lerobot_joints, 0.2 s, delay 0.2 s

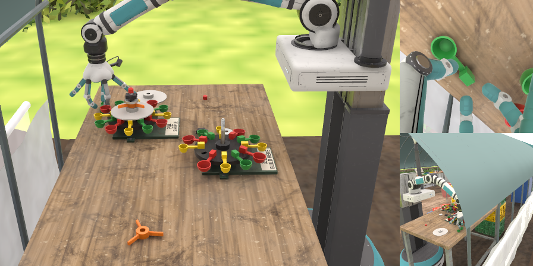R joints 5 68 52 0 60 -92, 772 -60 43, 0 0 -100, 4 100 0, 43, tips 0 -30 146, 113 -37 129, 17 24 147, -17 24 146, -112 -36 130. Torso joints 725. Base. Camera 434 1507 722, 0 -89 -46, -100 1 -1
{"j1.pos": 4.9, "j2.pos": 68.4, "j3.pos": 51.8, "j4.pos": 0.0, "j5.pos": 59.7, "j6.pos": -92.5, "grip.pos": 27, "thumb_x.pos": 0.0, "thumb_y.pos": -30.0, "thumb_z.pos": 146.3, "index_x.pos": 112.8, "index_y.pos": -36.6, "index_z.pos": 129.2, "middle_x.pos": 17.4, "middle_y.pos": 24.0, "middle_z.pos": 146.8, "ring_x.pos": -17.5, "ring_y.pos": 23.8, "ring_z.pos": 146.5, "little_x.pos": -111.9, "little_y.pos": -36.2, "little_z.pos": 130.1, "t1.pos": 725.0, "forward.pos": 0.0, "left.pos": 0.0, "turn_left.pos": 0.0}

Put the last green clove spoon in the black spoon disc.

{"j1.pos": 4.8, "j2.pos": 68.7, "j3.pos": 51.8, "j4.pos": -0.1, "j5.pos": 59.4, "j6.pos": -92.8, "grip.pos": 25, "thumb_x.pos": 0.0, "thumb_y.pos": -27.0, "thumb_z.pos": 146.3, "index_x.pos": 113.0, "index_y.pos": -36.7, "index_z.pos": 129.5, "middle_x.pos": 15.4, "middle_y.pos": 21.0, "middle_z.pos": 146.8, "ring_x.pos": -15.5, "ring_y.pos": 21.8, "ring_z.pos": 146.5, "little_x.pos": -112.9, "little_y.pos": -36.2, "little_z.pos": 129.1, "t1.pos": 725.0, "forward.pos": 0.0, "left.pos": 0.1, "turn_left.pos": 0.0}
